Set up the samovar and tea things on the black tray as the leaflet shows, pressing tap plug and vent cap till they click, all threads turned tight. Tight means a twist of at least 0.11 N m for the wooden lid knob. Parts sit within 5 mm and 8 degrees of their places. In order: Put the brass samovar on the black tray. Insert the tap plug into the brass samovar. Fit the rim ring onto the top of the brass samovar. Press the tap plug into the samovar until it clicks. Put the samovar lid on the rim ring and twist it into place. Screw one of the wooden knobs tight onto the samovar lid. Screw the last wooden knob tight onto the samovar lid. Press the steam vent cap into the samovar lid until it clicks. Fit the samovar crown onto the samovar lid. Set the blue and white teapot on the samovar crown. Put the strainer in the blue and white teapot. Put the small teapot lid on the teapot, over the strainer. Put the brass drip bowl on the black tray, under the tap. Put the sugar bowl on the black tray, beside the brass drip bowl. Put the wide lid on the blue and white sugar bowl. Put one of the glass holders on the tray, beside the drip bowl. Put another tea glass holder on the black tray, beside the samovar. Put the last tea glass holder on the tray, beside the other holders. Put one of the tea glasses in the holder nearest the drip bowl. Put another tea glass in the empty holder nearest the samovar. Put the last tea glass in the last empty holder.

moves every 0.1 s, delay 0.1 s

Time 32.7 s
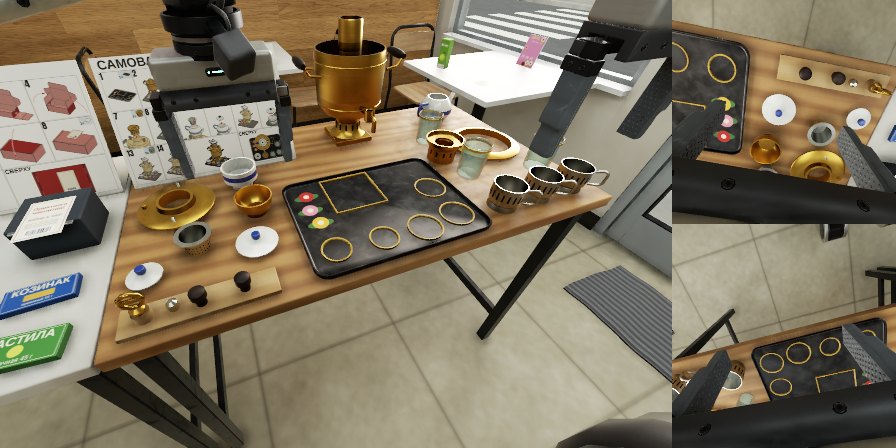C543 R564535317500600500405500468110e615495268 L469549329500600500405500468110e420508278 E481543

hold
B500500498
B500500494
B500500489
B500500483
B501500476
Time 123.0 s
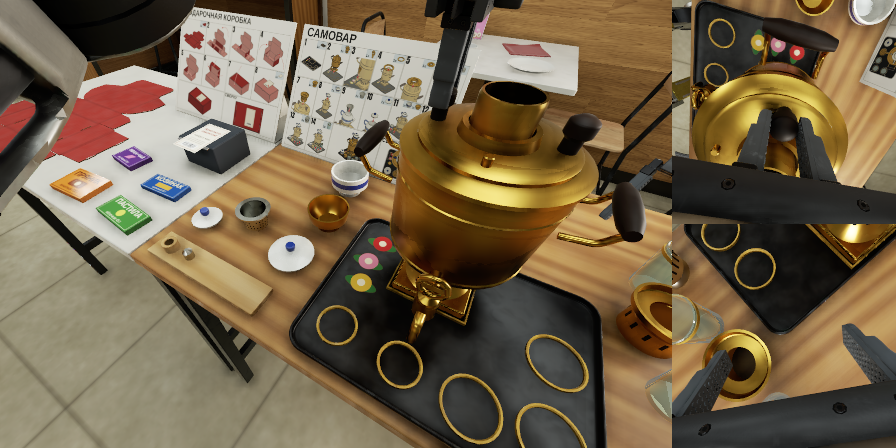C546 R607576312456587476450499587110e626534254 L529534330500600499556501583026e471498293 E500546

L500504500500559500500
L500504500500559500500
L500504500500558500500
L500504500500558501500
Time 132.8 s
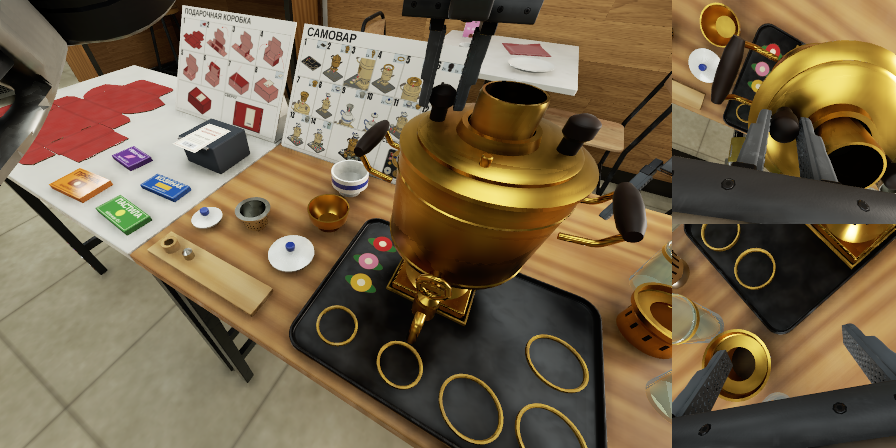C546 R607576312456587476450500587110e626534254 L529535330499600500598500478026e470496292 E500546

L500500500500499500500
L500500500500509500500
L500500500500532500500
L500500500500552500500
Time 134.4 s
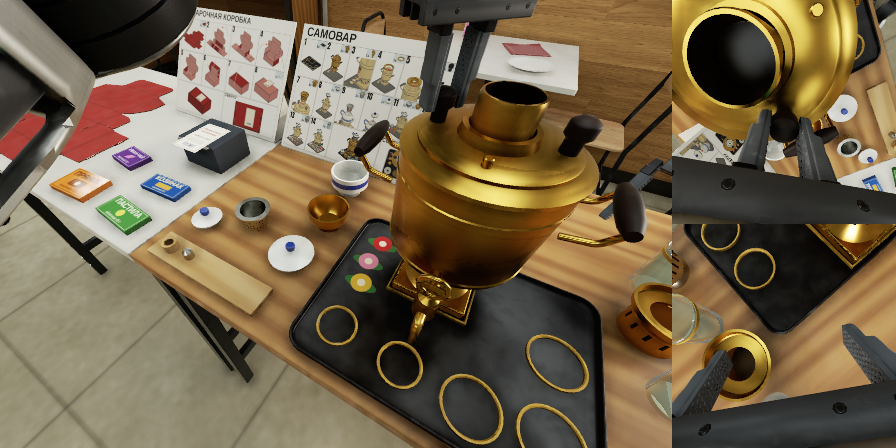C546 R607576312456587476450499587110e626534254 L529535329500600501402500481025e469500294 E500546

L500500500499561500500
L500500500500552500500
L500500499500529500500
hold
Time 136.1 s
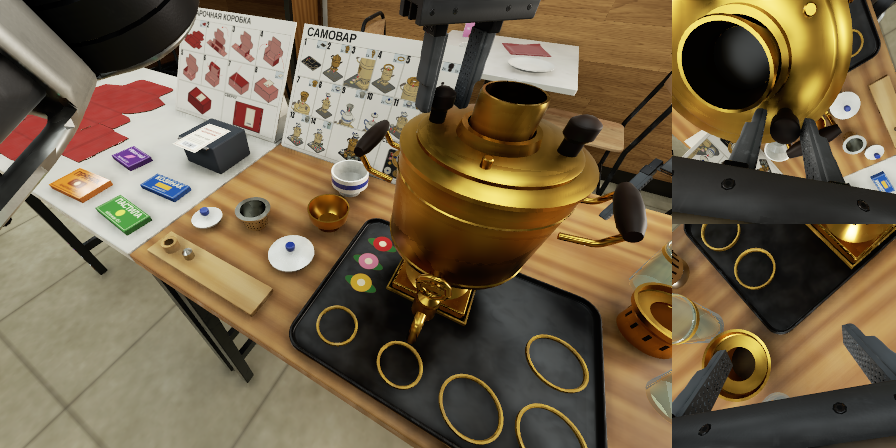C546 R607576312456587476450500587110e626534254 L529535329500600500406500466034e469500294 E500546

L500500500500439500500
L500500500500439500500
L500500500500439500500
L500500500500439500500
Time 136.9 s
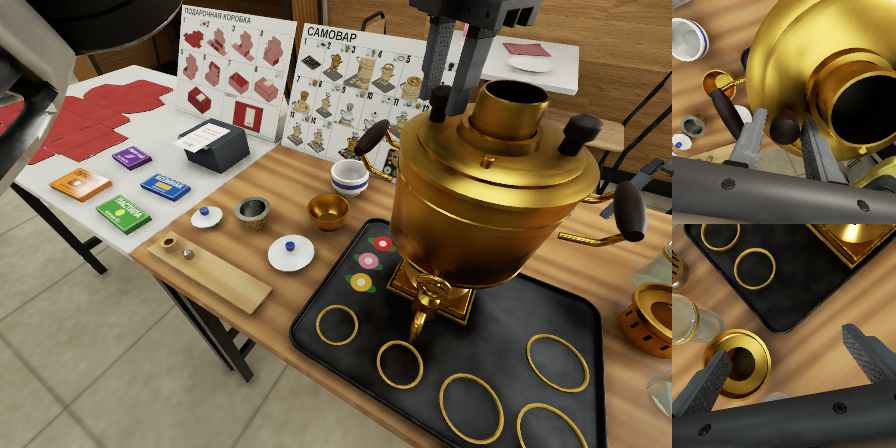C546 R607575312456587476450499587110e626534254 L529535329500600500554500416034e470497293 E500546

L500500500500441501481
L500500500501459500500
L500500500501483500500
L500500500500497500500
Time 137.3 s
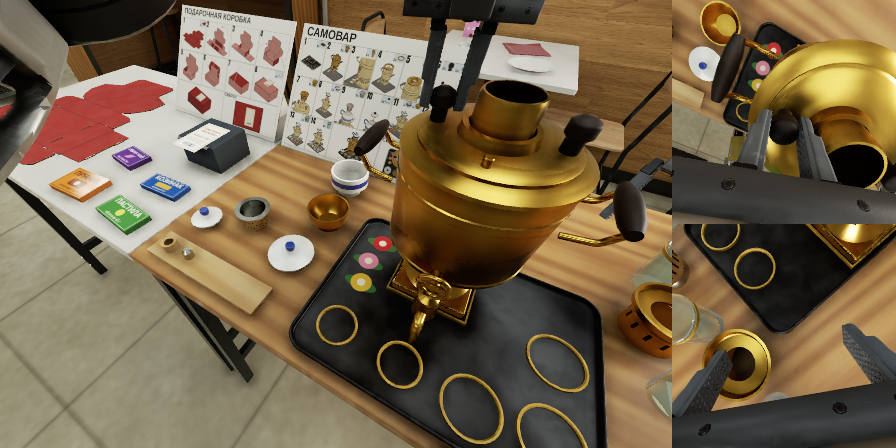C546 R607575312456587476450499587110e626534254 L529535329499600500597501478026e470496292 E500546

L500500500500501500500
L500500500500520500500
L500500500500544500500
L500500500500558500500
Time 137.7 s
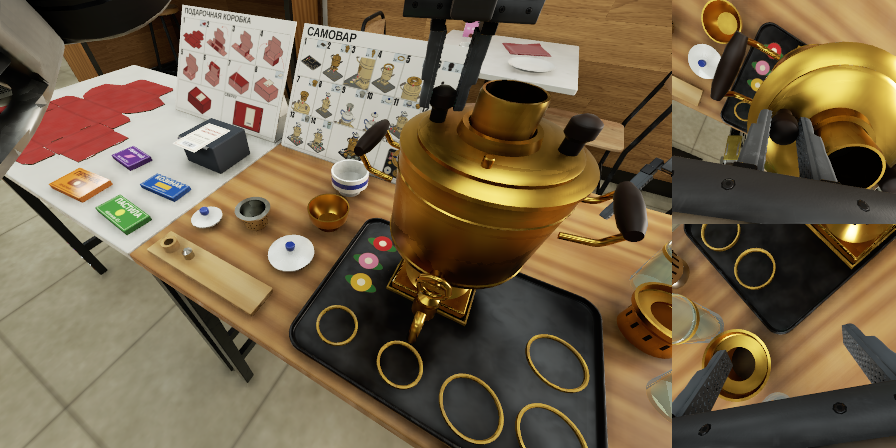C546 R607575312456587476450499587110e626534254 L529535329499600500595501470025e470496292 E500546

L500500500500560500500
L500500500500561500500
L499500500499561500500
L499500500499561500500
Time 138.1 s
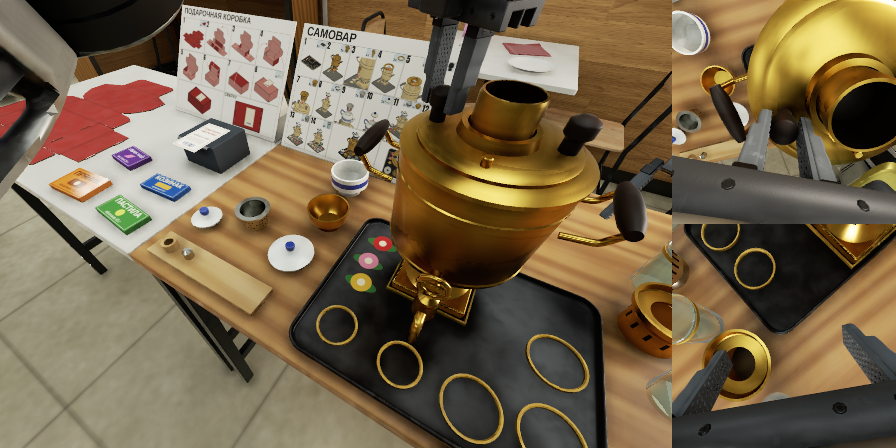C546 R607575312456587476450499587110e626534254 L529535329499600501539501408025e470498293 E500546

L500500499500561500500
L500500499500561500500
L500500499499561500500
L500500500499561500500
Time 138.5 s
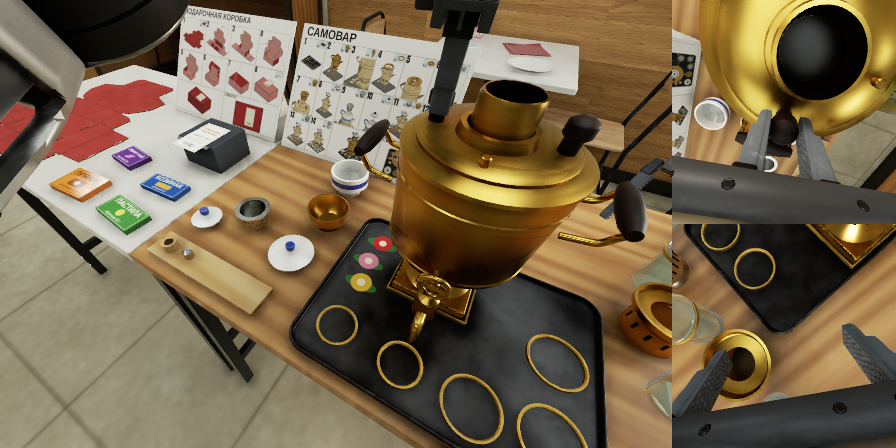C546 R607575312456587476450499587110e626534254 L529535329500600501453501412025e469499294 E500546

L500500500500561500500
L500500499500561500500
L500500499499561500500
L500500500500561500500
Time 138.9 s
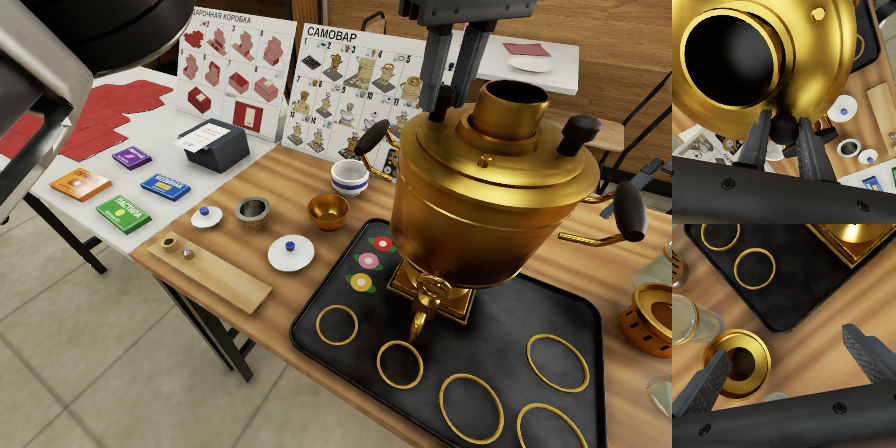C546 R607575312456587476450500587110e626534254 L529535329500600501402500481025e469501295 E500546

L500500499500559500500
L500500499500541500500
L500500500500518500500
hold
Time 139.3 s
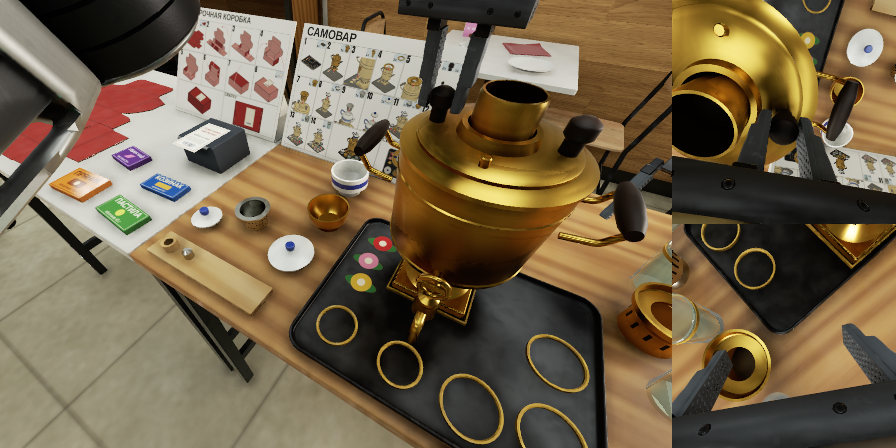C546 R607575312456587476450500587110e626534254 L529535329501600500417500556025e469502295 E500546

hold
L501500500500499500510
L501500500500500500509
hold
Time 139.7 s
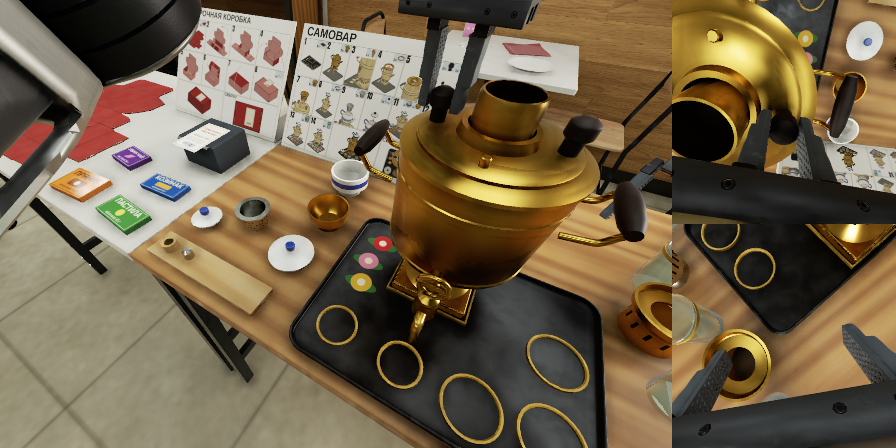C546 R607575312456587476450500587110e626534254 L529535329501600500419500559027e469502295 E500546

hold
L499500500500498500500
L500500500500481500500
L500500500500459500500e500494498
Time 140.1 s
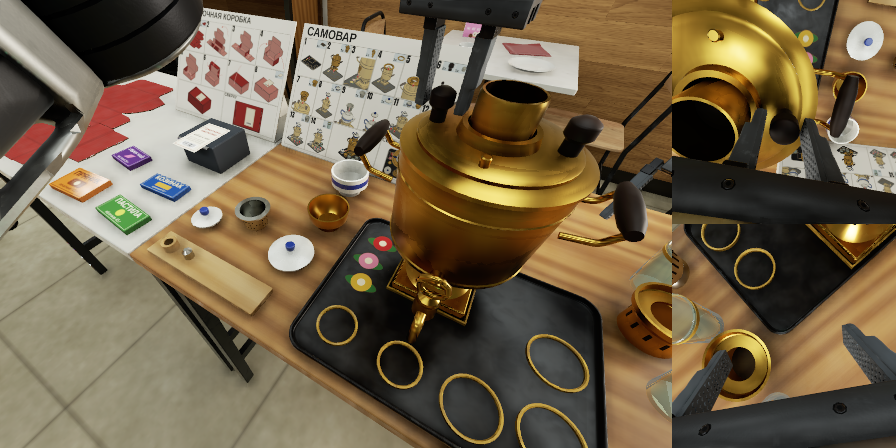C546 R607575312456587476450499587110e626534254 L529535329501600500419500558034e469502295 E500546

L500500500500446500500
L499500500500443500500
L500500500500442500500
L500500500500442500500
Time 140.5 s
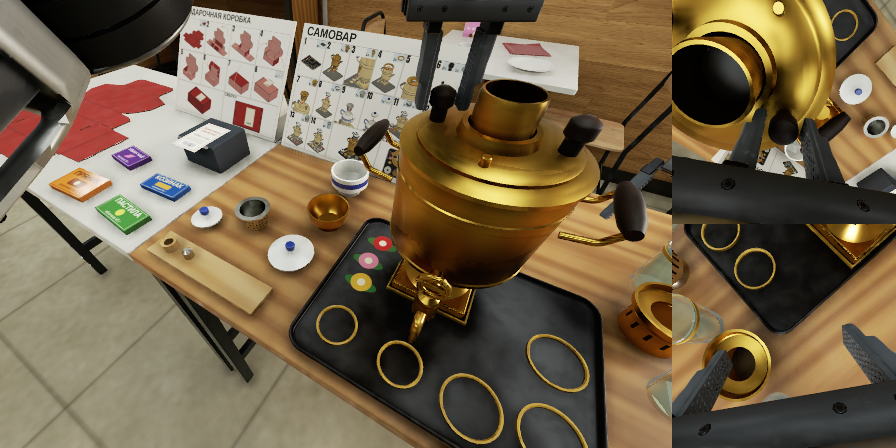C546 R607575312456587476450500587110e626534254 L529535329500600500400500492034e469500294 E500546

L500500500500443500500
L500500500500443500500
L500500500500443500500
L500500500500443500500
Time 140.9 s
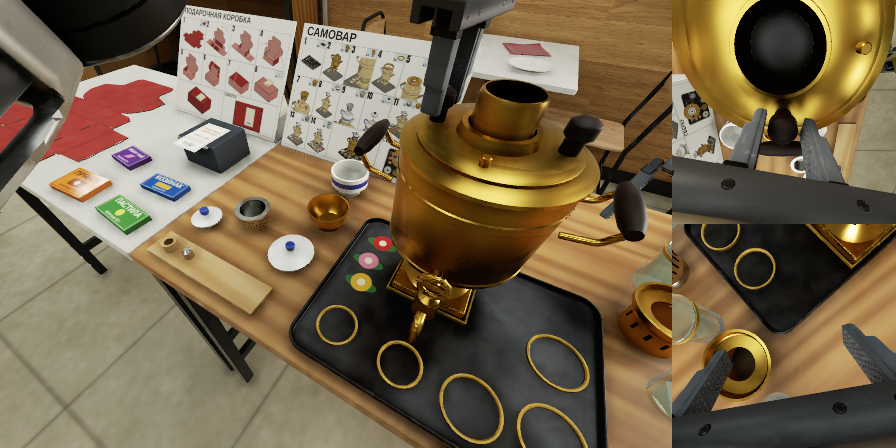C546 R607575312456587476450499587110e626534254 L529535329500600500439500420034e469499294 E500546

L500500500500442500500
L500500500500442500500
L500500500500443500500
L500500500500443500500
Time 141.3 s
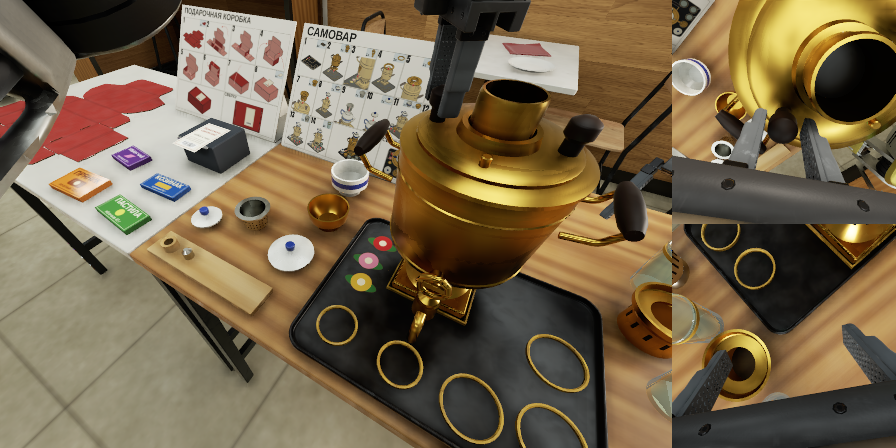C546 R607575312456587476450499587110e626534254 L529535329500600500519500402034e469498293 E500546

L500500500500443500500
L500500500500443501500
L500500500500442501500
L500500500500442500500
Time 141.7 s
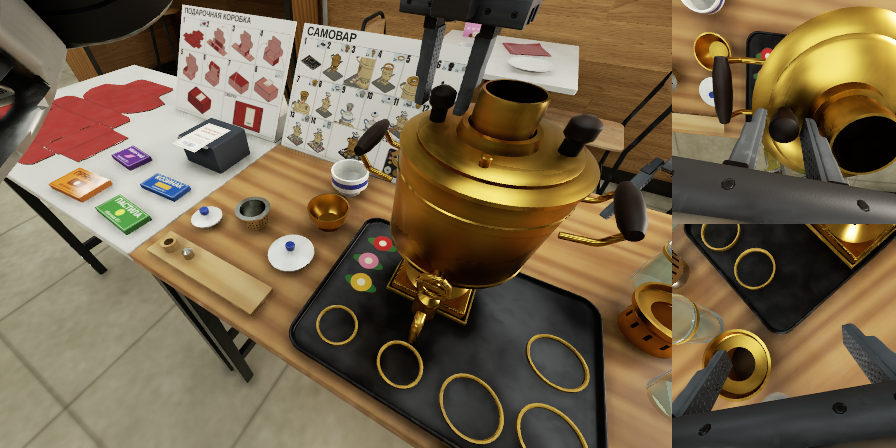C546 R607575312456587476450499587110e626534254 L529535329499600500586500449034e470496292 E500546

L500500500501443500500
L500499500501443500500
L500500499500443500500e501492496
L500500500500443500500
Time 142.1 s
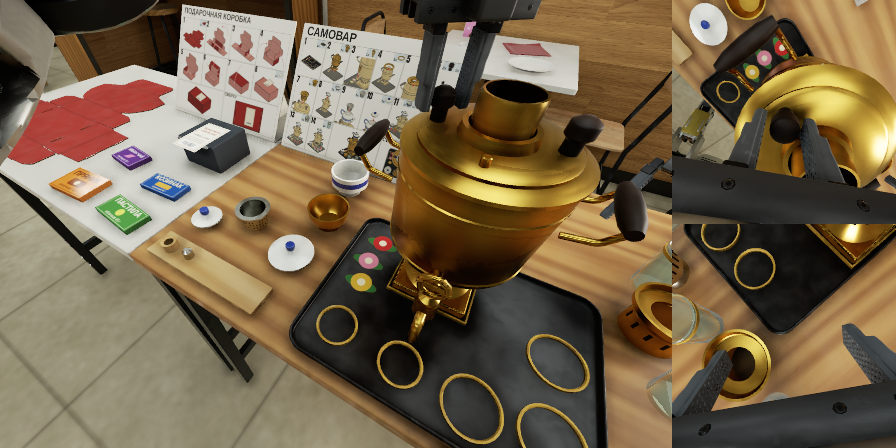C546 R607575312456587476450500587110e626534254 L529535329499600500595501530034e470495291 E500546

L500500500500443500500
L500500500500444500481
L500500500500461500500
L500500500500484500500
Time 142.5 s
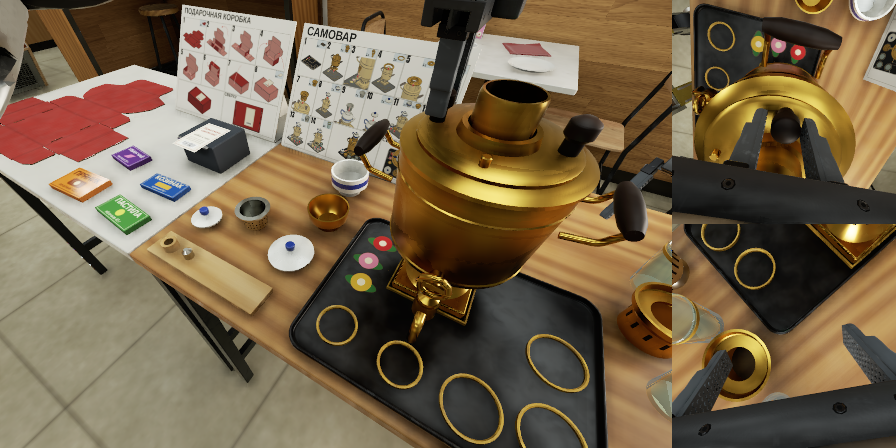C546 R607575312456587476450499587110e626534254 L529535329500600500542500591026e470492290 E500546

L500500500500497500500
L500500500500501500500
L500500500500519500500
L500500500500541500500
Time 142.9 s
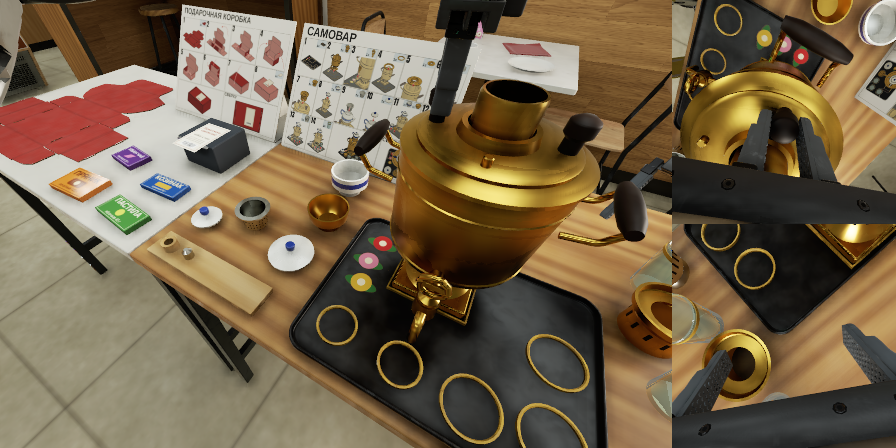C546 R607575312456587476450500587110e626534254 L529535329500600500529500596025e470492289 E500546

L500500500500553500500
L500500500500556500500
L500500500500556500500
L500500500500556500500
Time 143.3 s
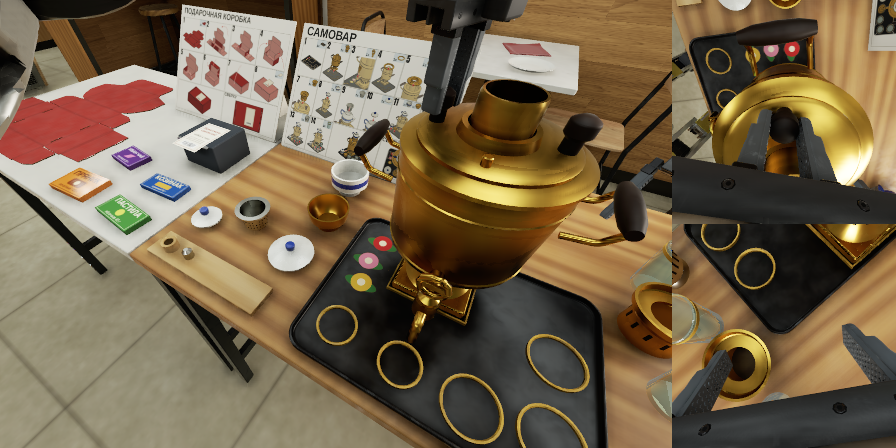C546 R607575312456587476450499587110e626534254 L529535329499600500583501555025e470494291 E500546

L500500500500556500500
L500500500499557500500
L500500499499557500500
L500500499500556500500
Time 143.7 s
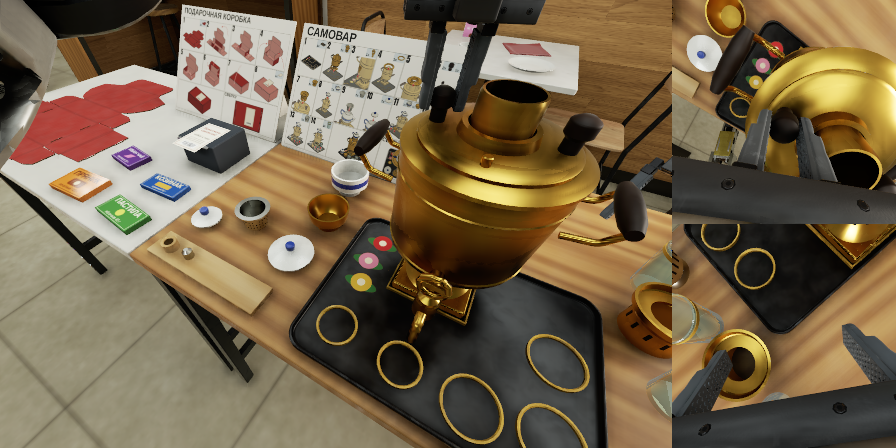C546 R607575312456587476450499587110e626534254 L529535329499600500597501476026e470496292 E500546

L500500500500556500500
L500500500500557500500
L500500500500557500500
L500500500499556500500
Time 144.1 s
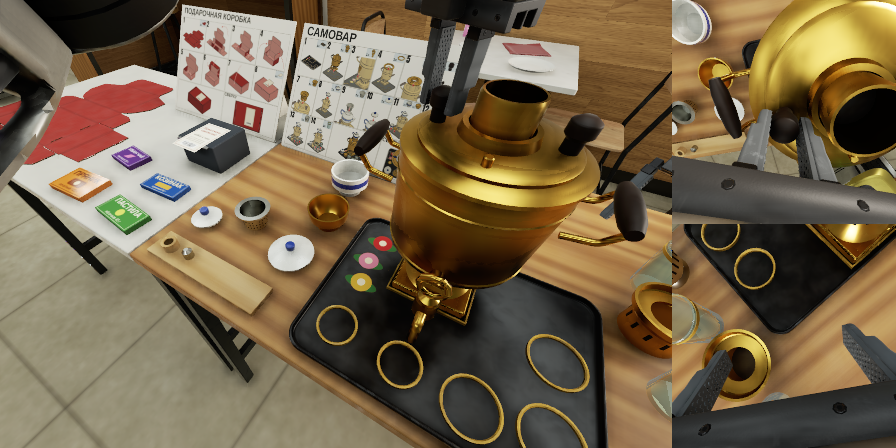C546 R607575312456587476450499587110e626534254 L529535329499600500548501412025e469497293 E500546

L500500500499556500500
L500500499500556500500
L500500499500557500500
L500500499499556500500
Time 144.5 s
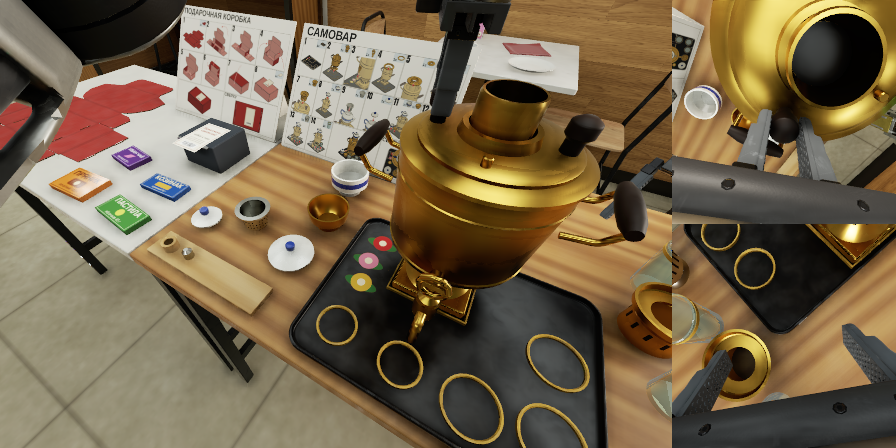C546 R607575312456587476450500587110e626534254 L529535329500600501469501405025e469499294 E500546

L500500499499539500500
L501500498499517500500
L500500498
hold
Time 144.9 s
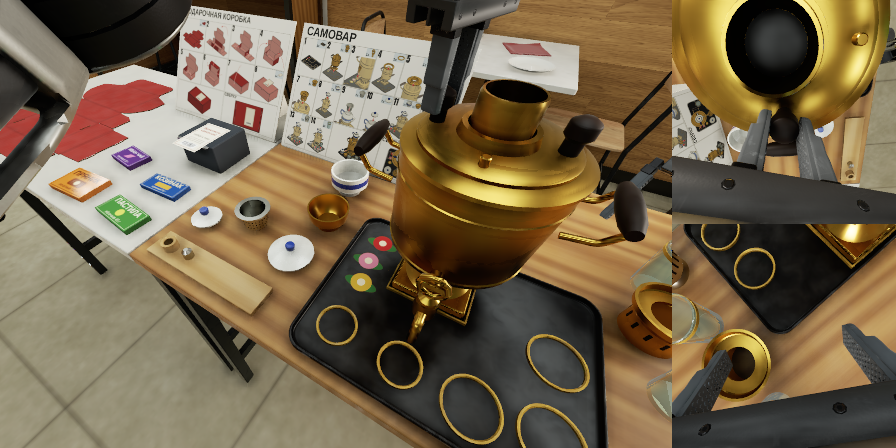C546 R607575312456587476450500587110e626534254 L529535329500600501424500435026e469500294 E500546

hold
L500500498500500500500
L500500498500498500500
hold
L500500499500499500510
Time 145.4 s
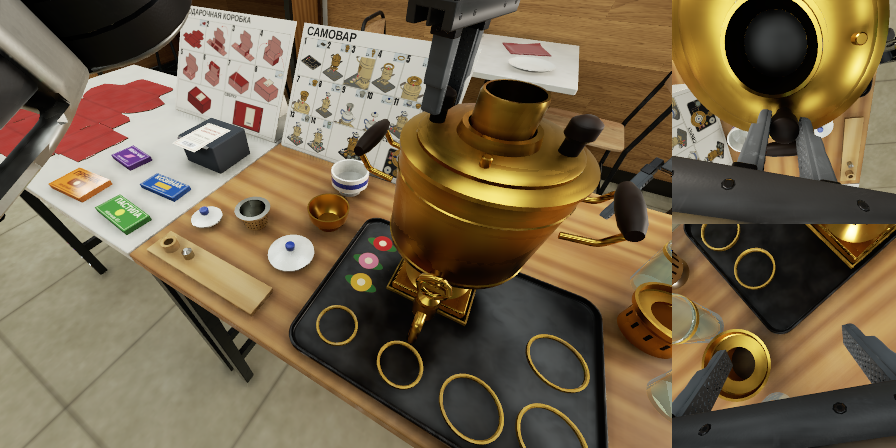C546 R607575312456587476450500587110e626534254 L529535329500600501425501434025e469500294 E500546

L500500499500499500509
L500500500
L495500506499498500500
L488499513499496500500
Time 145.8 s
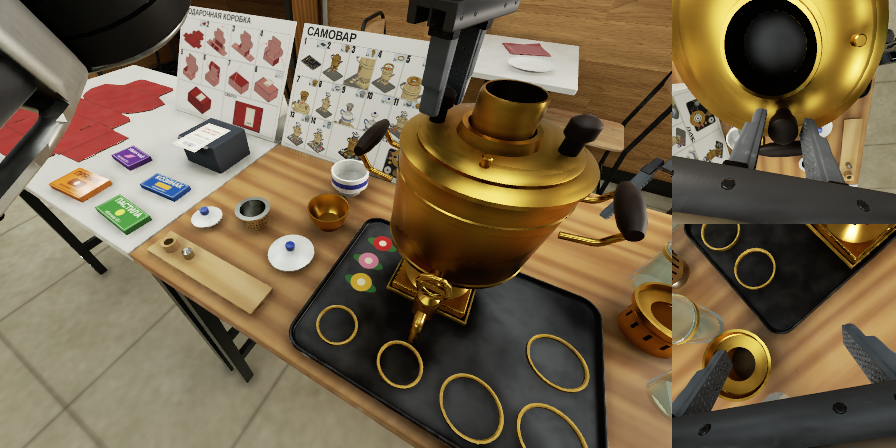C546 R607575312456587476450499587110e626534254 L529535329500600501425501433034e469500294 E500546

L478501518500495500500
L468503521500495499500
L456510520499496499500
L446517517498496499506e446506512
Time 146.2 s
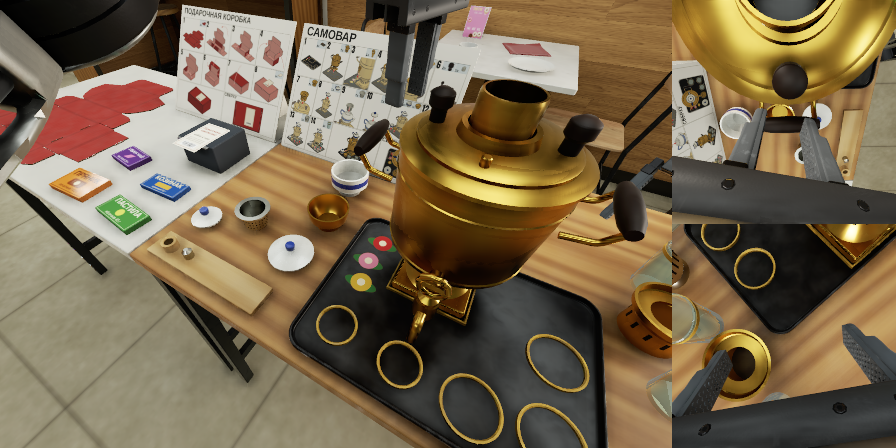C546 R607575312456587476450499587110e626534254 L518536337501600500430501428034e463501297 E500546

L442525511498496499500
L442528506498495498500
L443532502498493497500
L444534499497492497500
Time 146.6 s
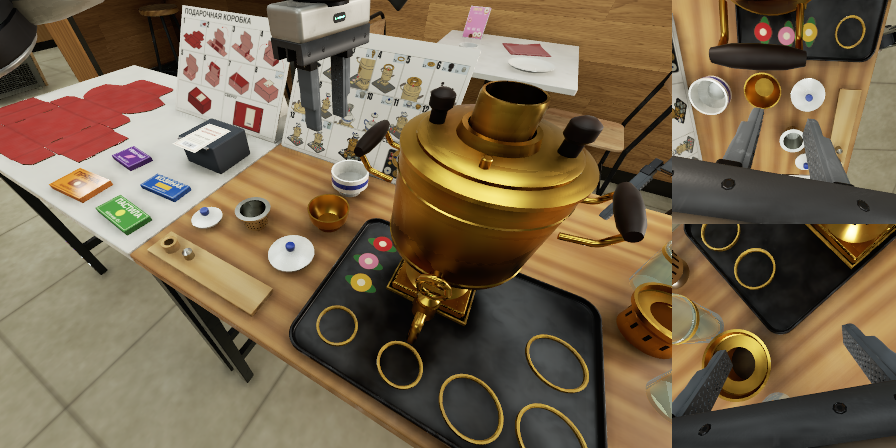C546 R607576312456587476450499587110e626534254 L494547341504600497435500424040e438505301 E500546

L445536496496491497500
L446536495497489496500
L447537493497488496500
L448538491497487495500
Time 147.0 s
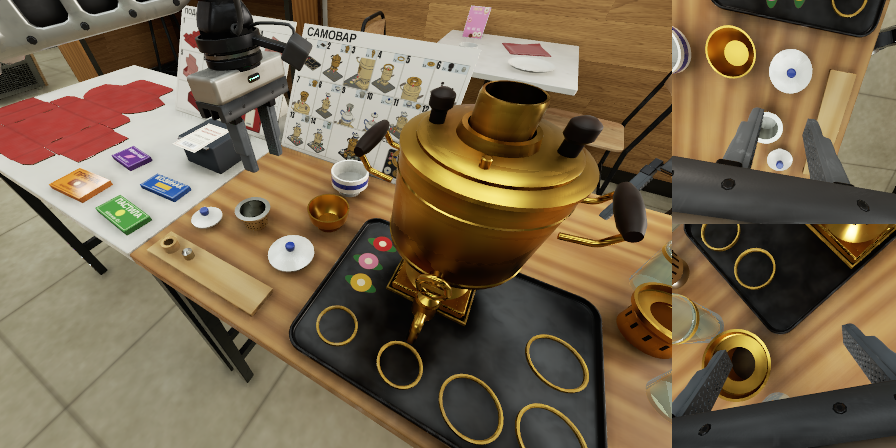C546 R607576312456587476450499587110e626534254 L470562339510599494447501415040e413515296 E500546

L449538490497487495500
L449538490498488496500e460517470
L449538489498489498500
L449538489499490500500
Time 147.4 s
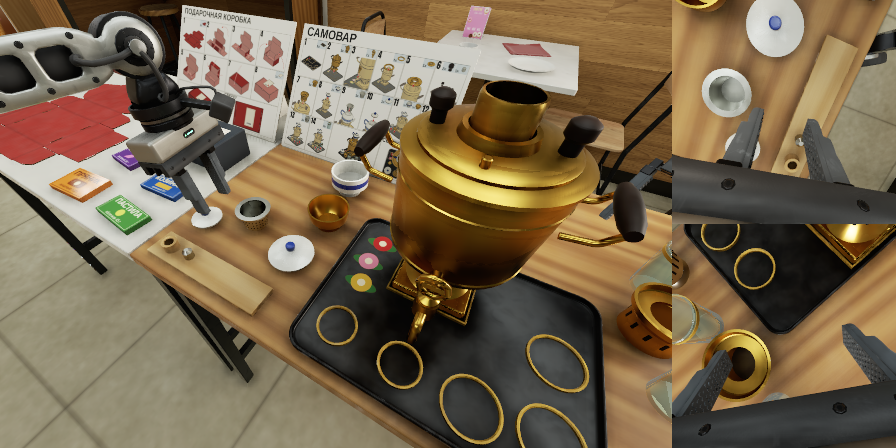C546 R607575312456587476450499587110e626534254 L448579335518598493464500407040e394524285 E500546

L457532491500493501500
L467524493501496502500
L482513496
L493505499
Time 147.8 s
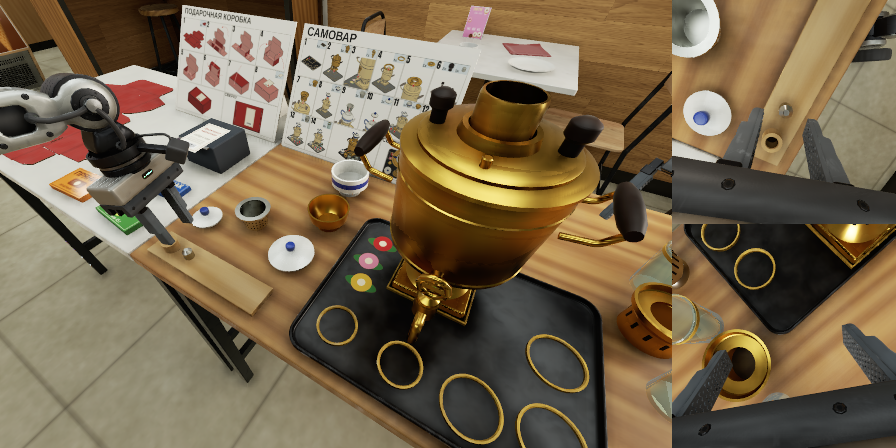C546 R607575312456587476450499587110e626534254 L432591331517598495472500404040e384529274 E500546

hold
hold
L502510498
L503521497
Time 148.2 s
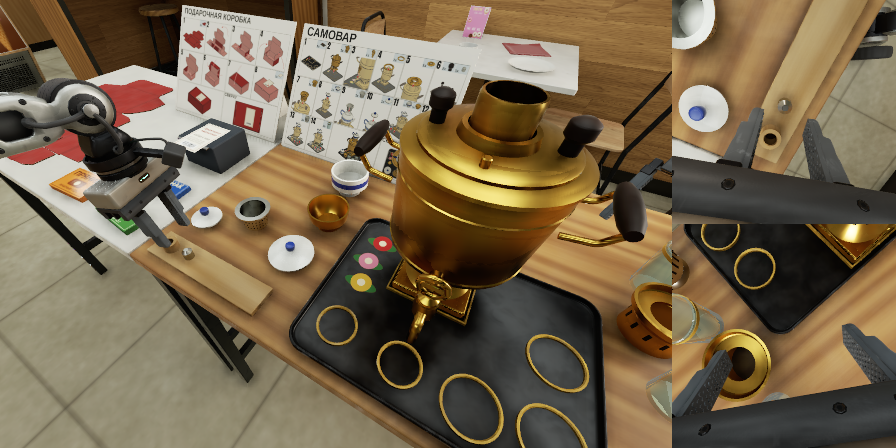C546 R607575312456587476450499587110e626534254 L431592331516599495472500404040e384530273 E500546

L504525498
L503522499
L502517499
L501512500500499500460
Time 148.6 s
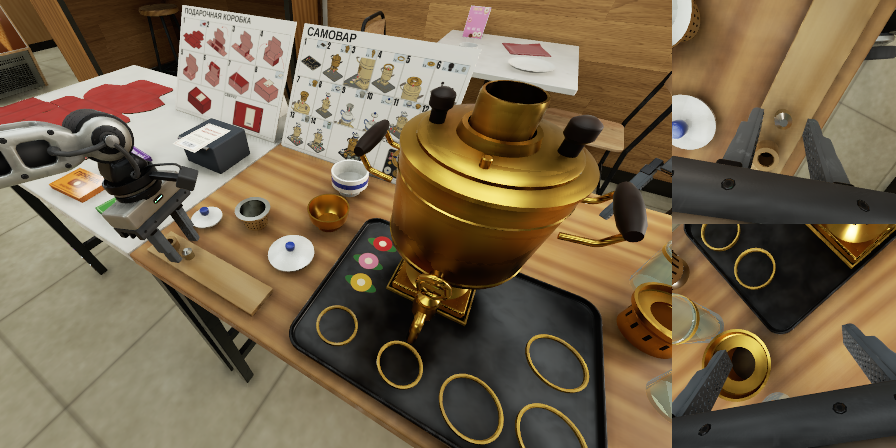C546 R607575312456587476450499587110e626534254 L432602330516599495472500404040e384533274 E500546

L501506500
L500502500
L500501500
R500501500 L500499500
R500508500 L501487500
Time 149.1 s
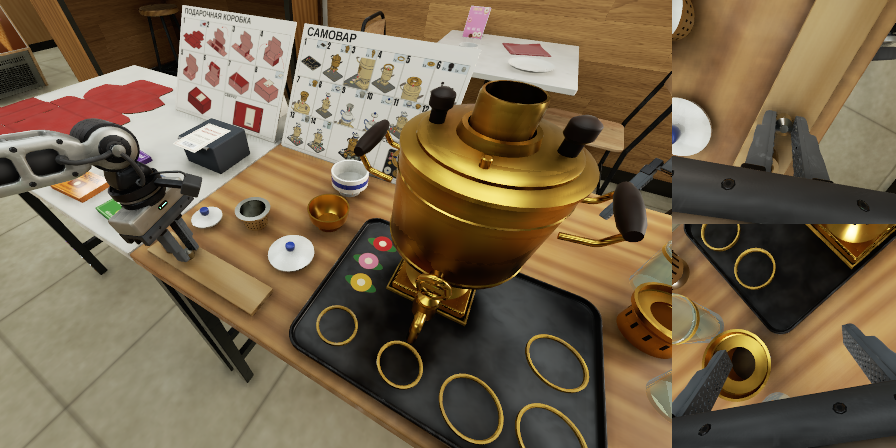C546 R607575312456587476450499587110e626534254 L433604330516599495473500404017e385534274 E500546

R500516500 L505473499500499500500
R501518500 L515458497500497500500e499482501
R501515500 L526450494500494500500
R500509500 L537450492500493500500
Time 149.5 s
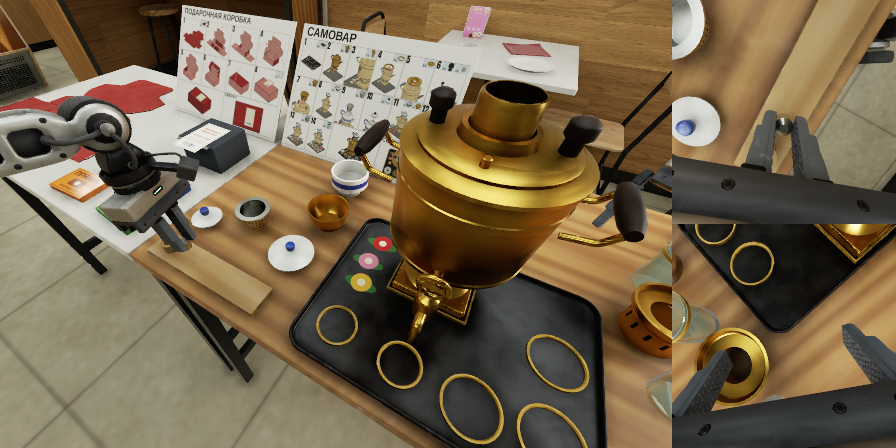C546 R607580312456587476450500587110e626535254 L436594330517599496475500403017e384530274 E500546

L543454491500492500500
L547457491499492500500
L549459491499491499500
L550461491500491499500e526476521
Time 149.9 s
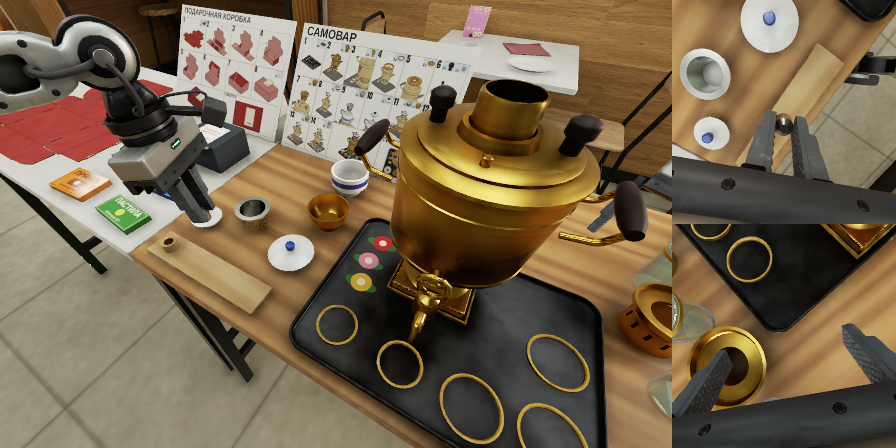C546 R607583312456587476450500587110e626535254 L453573326517599497486500401017e389522280 E500546

L551462490500491500500e529475521
L552463490500491500500e532476520
L552464490500492500500
L552465490500492500500
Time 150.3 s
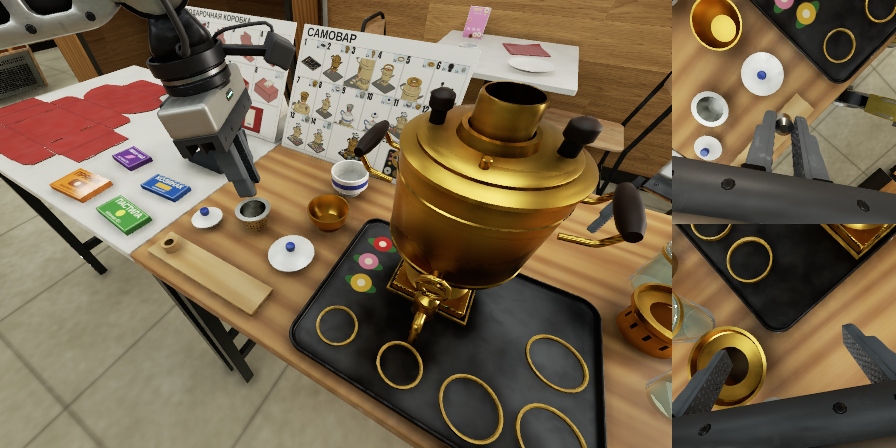C546 R607583312457587476450500587110e626535254 L475557322517599500500500400017e402513289 E500546

L553465489500492499500
L554467487500493499500
L555469486500494500500
L556471486500494500500
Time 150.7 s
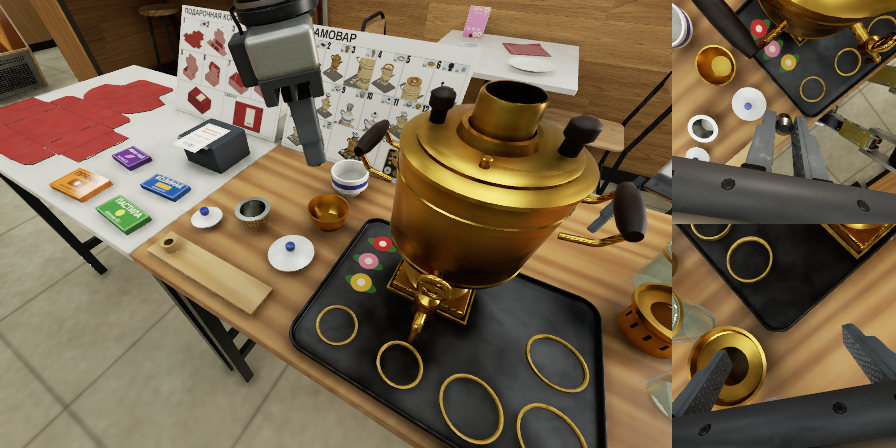C546 R607583312457587476450500587110e626535254 L497542317517599501511499401017e420502295 E500546

L556473485501493499500e552476498
L557477485501493499500e553479494
L555482485500494499500e553484491
L546488488500495500500
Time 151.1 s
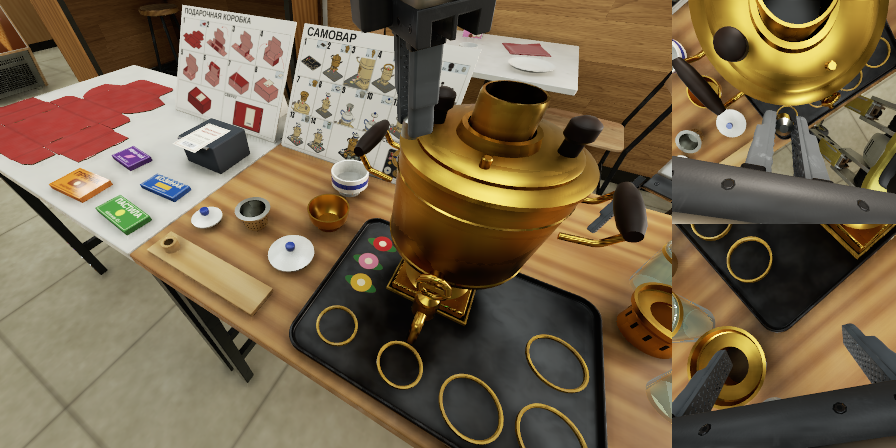C546 R607583312457587476450500587110e626535254 L521531311517599504521500402017e443493295 E500546

L533492491500496500500
L517496495500498499500
hold
L500500501
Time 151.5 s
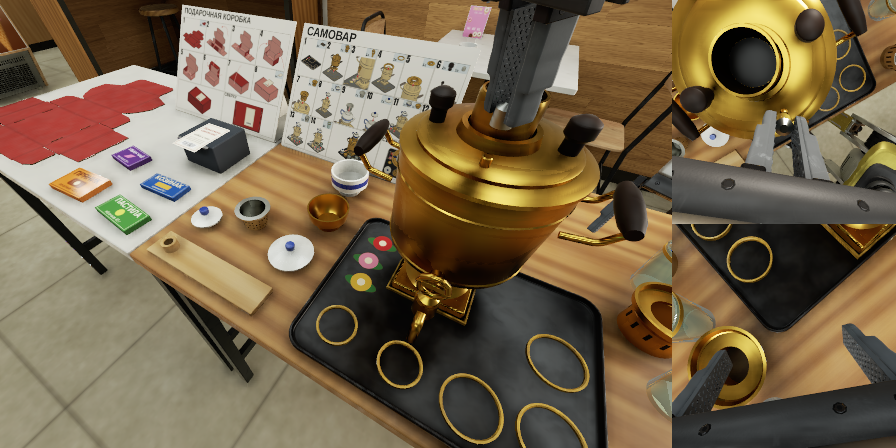C546 R607583312457587476450499587110e626535254 L536527307516599504526500404017e458489292 E500546

hold
L500502500
L499508499
L498515498
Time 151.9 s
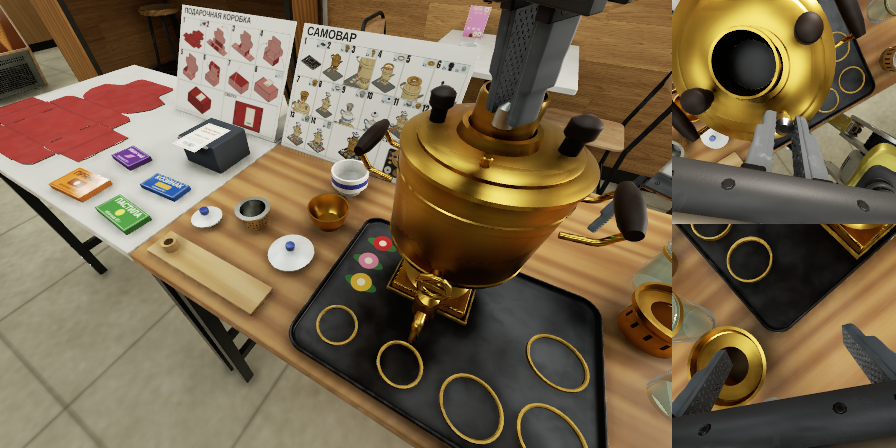C546 R607583312456587476450499587110e626535254 L536527307517598504526500403017e458489292 E500546

L498517498501500500500
L499516499
L500513500
L500511500
